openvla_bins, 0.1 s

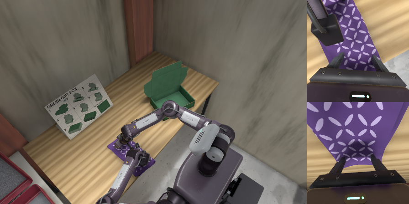R -234 289 1411, -33 35 88, -67 57 -48, 79. L -87 385 1334, -13 29 95, 95 -23 21, 88. Base. Camera 2073, 1 -64 -77

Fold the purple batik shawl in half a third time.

129 130 127 128 127 126 184 130 129 127 127 126 126 204 128 128 128
